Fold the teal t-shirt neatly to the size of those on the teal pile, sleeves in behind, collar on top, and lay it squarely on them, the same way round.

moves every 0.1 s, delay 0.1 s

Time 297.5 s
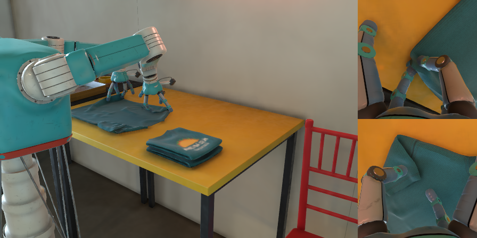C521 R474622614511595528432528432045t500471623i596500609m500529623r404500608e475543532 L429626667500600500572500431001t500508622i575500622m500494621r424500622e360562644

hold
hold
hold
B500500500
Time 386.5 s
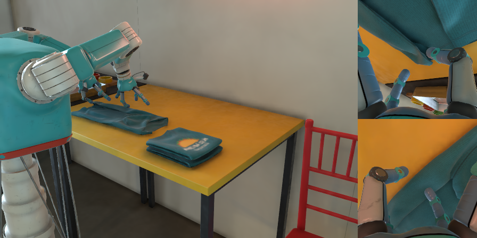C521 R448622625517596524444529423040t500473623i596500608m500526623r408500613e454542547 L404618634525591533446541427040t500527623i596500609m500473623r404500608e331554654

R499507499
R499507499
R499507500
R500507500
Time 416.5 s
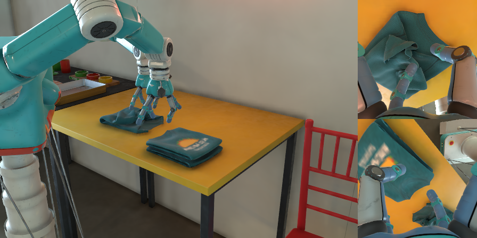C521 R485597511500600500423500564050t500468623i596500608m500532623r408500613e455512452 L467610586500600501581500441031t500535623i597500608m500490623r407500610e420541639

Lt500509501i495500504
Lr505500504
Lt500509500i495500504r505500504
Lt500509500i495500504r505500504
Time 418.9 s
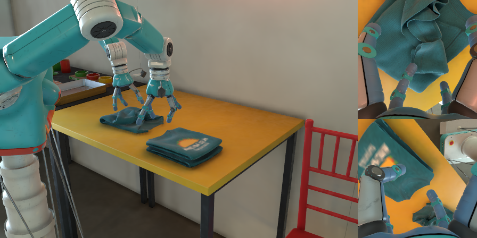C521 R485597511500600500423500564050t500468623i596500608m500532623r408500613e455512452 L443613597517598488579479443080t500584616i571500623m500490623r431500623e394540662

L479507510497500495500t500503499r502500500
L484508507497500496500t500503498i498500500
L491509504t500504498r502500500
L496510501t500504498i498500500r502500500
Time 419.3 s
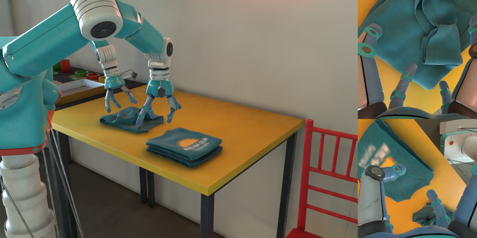C521 R485597511500600500423500564050t500468623i596500608m500532623r408500613e455512452 L436617601523596484578472444084t500588614i569500623m500490623r433500623e386542666

L497511500t500503498i498500500r502500500
L498511501t500504497i498500500r502500500
L498510501t500504497i498500500r502500500
L498507500t500502498i497500500r502500500
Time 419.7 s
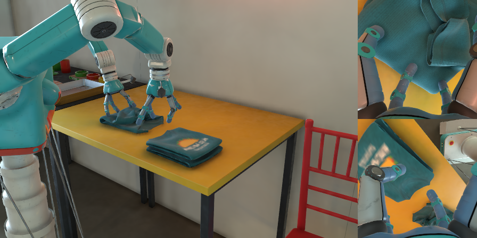C521 R485597511500600500423500564050t500468623i596500608m500532623r408500613e455512452 L436622601523596484578472444088t500592611i566500623m500490623r435500623e386544667

Lt500502499r502500500
Lt500502499i497500500r502500500
Lt500502498i497500500r502500500
Lt500505496i497500500r502500500
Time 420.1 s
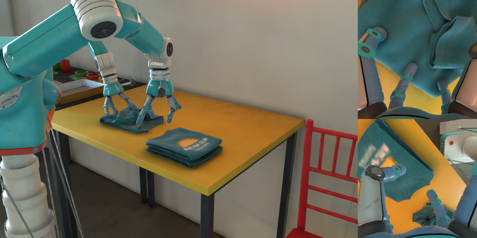C521 R485597511500600500423500564050t500468623i596500608m500532623r408500613e455512452 L435624601523596484578472444092t500596609i563500623m500490623r438500624e387546667

L501500499i497500500r502500500
L503502498t500502498i497500500r502500500
L504503498t500501499i497500500r502500500
L505503497i497500500r502500500
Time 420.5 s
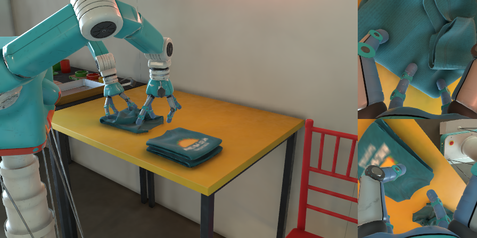C521 R485597511500600500423500564050t500468623i596500608m500532623r408500613e455512452 L436625601523596484578472444095t500599605i560500623m500490623r440500623e388547666

L507502495r502500500e511501495
L510500493i498500500r502500500
L513499491r502500500
L514498490r502500500
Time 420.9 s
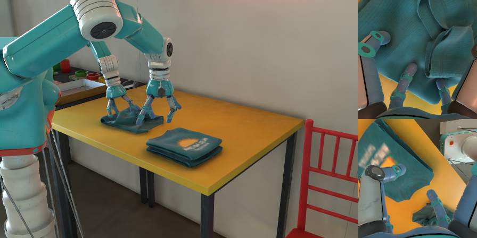C521 R485597511500600500423500564050t500468623i596500608m500532623r408500613e455513452 L440626598522596484578472444096t500600604i557500623m500490623r442500623e393547664

L514499491t500501500
L514499491
L513499491
L513499490t500501499
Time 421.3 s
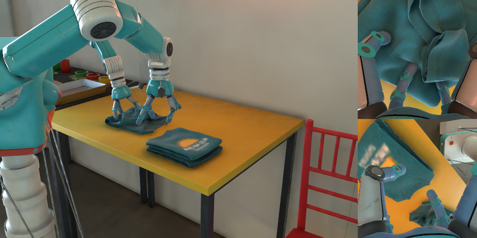C521 R485597511500600500423500564050t500468623i596500608m500532623r408500613e455512452 L446626594522596484578472444097t500601604i557500623m500490623r443500623e399549660

L514499490
L514499491
L513499491
L513499490t500499501
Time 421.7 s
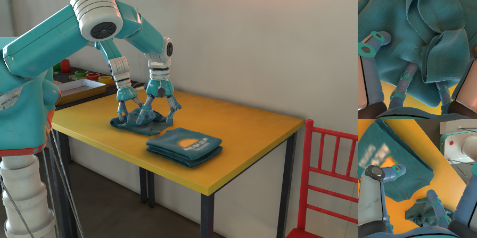C521 R485597511500600500423500564050t500468623i596500608m500532623r408500613e455513452 L452626590522596484578472444098t500602603i557500623m500490623r443500623e405550656

L510499493
hold
L500499499
Lt500501499
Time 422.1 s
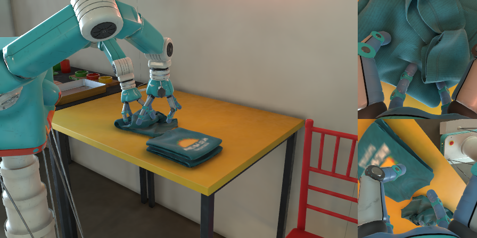C521 R485597511500600500423500564050t500468623i596500608m500532623r408500613e455513452 L455626588522596484578472444097t500601604i557500623m500490623r443500623e407551655

hold
hold
L496499502
L492499505
L489499506
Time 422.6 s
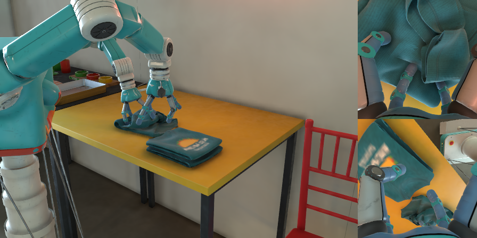C521 R485597511500600500423500564050t500468623i596500608m500532623r408500613e455513452 L455626588523596484578472444098t500602603i557500623m500490623r443500623e407550655

L488499507
L488499507e491494506
L488499507e492494505
L489498507e491497506
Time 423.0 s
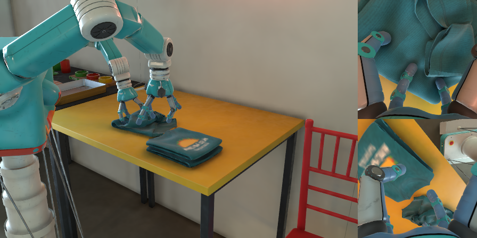C521 R485597511500600500423500564050t500468623i596500608m500532623r408500613e455512452 L450626591522596484578472444097t500602603i557500623m500491623r443500623e403549658

L488499507
L488499507
L488499506
L491499505
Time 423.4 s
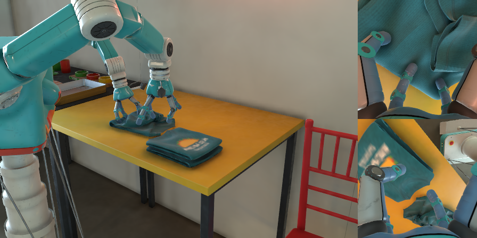C521 R485597511500600500423500564050t500468623i596500608m500532623r408500613e455512452 L446626594523596484578472444097t500602603i557500623m500491623r443500623e399548661

hold
hold
hold
hold
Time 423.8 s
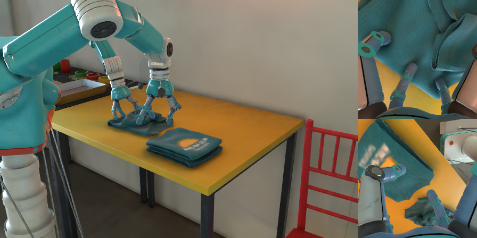C521 R485597511500600500423500564050t500468623i596500608m500532623r408500613e455512452 L444626595523596484578472444098t500602603i557500623m500491623r443500623e397548662

L499498499
L499496499
L500493499500501500500
L500492499500502500500
L500493499500502500500
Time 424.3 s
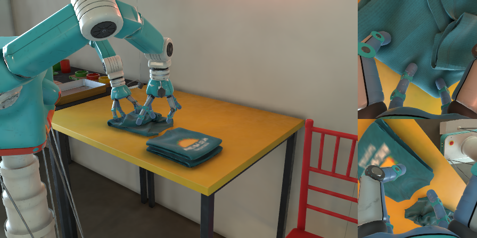C521 R485597511500600500423500564050t500468623i596500608m500532623r408500613e455512452 L444625595522596483577472443097t500602603i557500623m500491623r444500623e397547662

L505495496
L510496492
L512498490
L513498491
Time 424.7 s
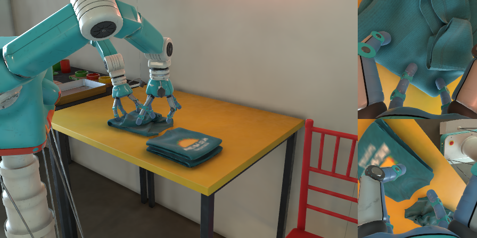C521 R485597511500600500423500564050t500468623i596500608m500532623r408500613e455512452 L447623593522596483577472442097t500602603i557500623m500491623r444500623e400547660

L512498491
L512498491
L512499491
L512498491
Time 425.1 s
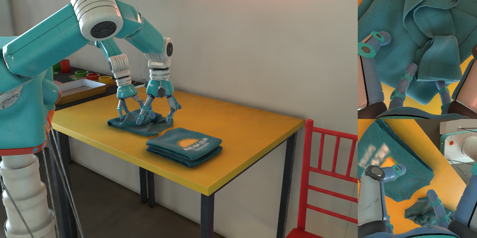C521 R485597511500600500423500564050t500468623i596500608m500532623r408500613e455512452 L452623589522596483577472442098t500602603i557500623m500491623r444500623e405548656

L513497490
L514495490
L513495489
L513495489
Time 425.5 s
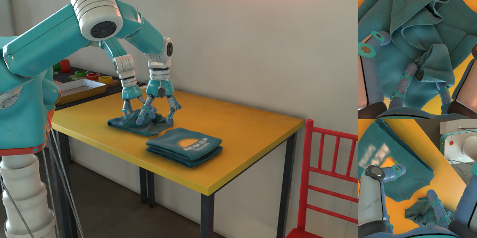C521 R485597511500600500423500564050t500468623i596500608m500532623r408500613e455512452 L458622585522596483577472442097t500602603i557500623m500491623r444500623e410549652

L513495490
L512495491e511497489
L507497494
L502498497
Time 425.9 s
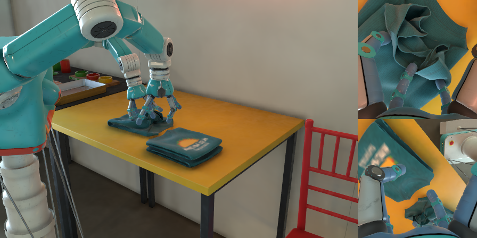C521 R485597511500600500423500564050t500468623i596500608m500532623r408500613e455512452 L463621581522596483577473442097t500602603i557500623m500491623r444500623e414548648

hold
hold
hold
hold
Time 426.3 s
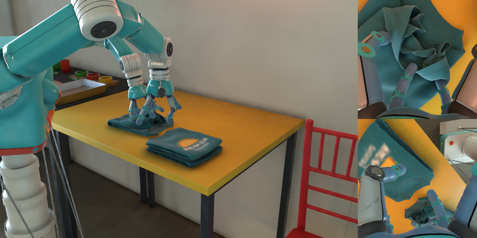C521 R485597511500600500423500564050t500468623i596500608m500532623r408500613e455512452 L464621580522596483577472442097t500602603i557500623m500491623r444500623e414548647

hold
hold
L503501497
L507503494
L509504493
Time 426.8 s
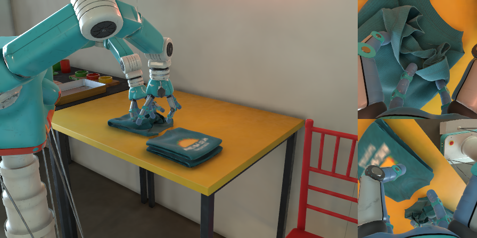C521 R485597511500600500423500564050t500468623i596500608m500532623r408500613e455512452 L465622579522596483577472442097t500602603i557500623m500491623r444500623e416549646

L509503493
L510502492
L511501491
L512500491
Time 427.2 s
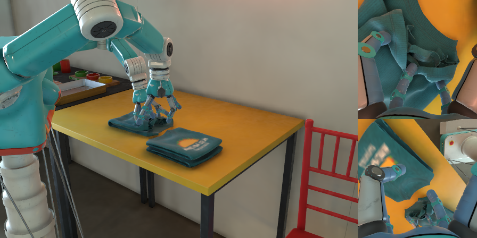C521 R485597511500600500423500564050t500468623i596500608m500532623r408500613e455512452 L470624575522596483577473442097t500602603i557500623m500491623r444500623e419551642

L512500490
L511500491
L510500491
L507499494
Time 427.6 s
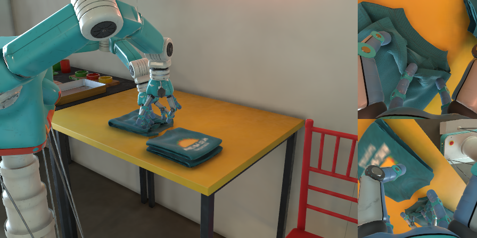C521 R485597511500600500423500564050t500468623i596500608m500532623r408500613e455512452 L475624571522596483577472442097t500602603i557500623m500491623r444500623e423552637

hold
hold
hold
L499500500501500501500
L499502500502500502500
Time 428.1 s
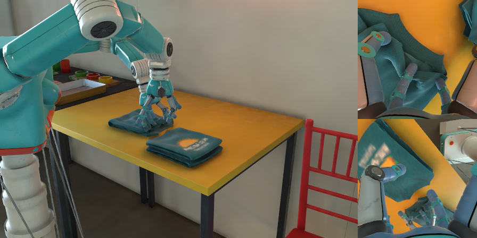C521 R485597511500600500423500564050t500468623i596500608m500532623r408500613e455512452 L476624571522596483577473442097t500602603i557500623m500491623r444500623e423553636

L499503500502500503500
L498504500502500503500
L498504500502500503500
L499503500502500503500
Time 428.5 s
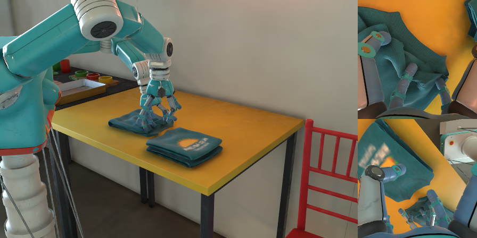C521 R485597511500600500423500564050t500468623i596500608m500532623r408500613e455512452 L475626571518597486577477441097t500602603i557500623m500491623r444500623e424553634

hold
hold
hold
Li501500500r497500500
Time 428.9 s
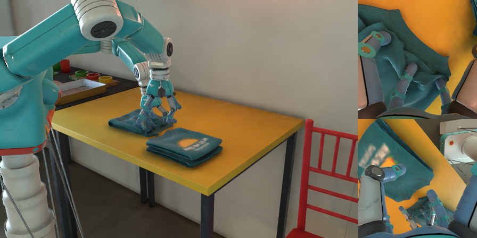C521 R485597511500600500423500564050t500468623i596500608m500532623r408500613e455512452 L475627571516598488578480441097t500602603i557500623m500491623r443500623e425553633

Li505500499
Lr497500500
Lr497500500
Li503500500r497500500
Lr497500500
